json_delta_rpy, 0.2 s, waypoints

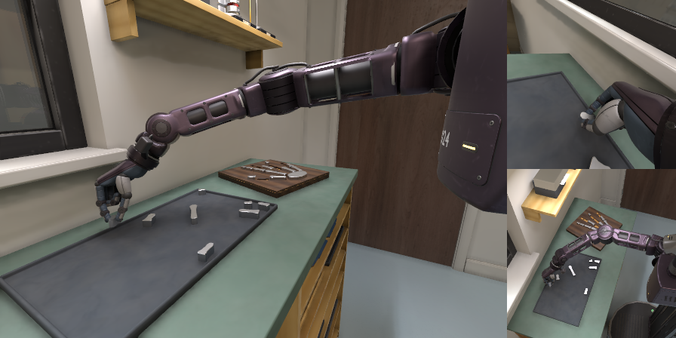R 653 -4 50, -13 31 -94, 93 37 0, 2, tips 13 28 105, 13 49 106, 6 37 60, -9 34 54, -18 33 48. Base. Camera 229 302 260, 35 -90 -26, -93 -36 -2

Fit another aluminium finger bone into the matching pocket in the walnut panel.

{"arm": {"position": {"x": -12.3, "y": -44.3, "z": 17.3}, "rotation": {"roll": -0.3, "pitch": 0.0, "yaw": -11.2}, "grip": 0.00, "thumb": {"thumb_x": 0.6, "thumb_y": 5.4, "thumb_z": -0.9}, "index": {"index_x": 0.7, "index_y": -5.7, "index_z": -1.0}, "middle": {"middle_x": 0.0, "middle_y": -0.1, "middle_z": -0.3}, "ring": {"ring_x": 0.0, "ring_y": 0.5, "ring_z": -1.4}, "little": {"little_x": 0.6, "little_y": 0.0, "little_z": -0.7}}, "base": {"forward": 0.0, "left": 0.1, "turn_left": 0.0}}
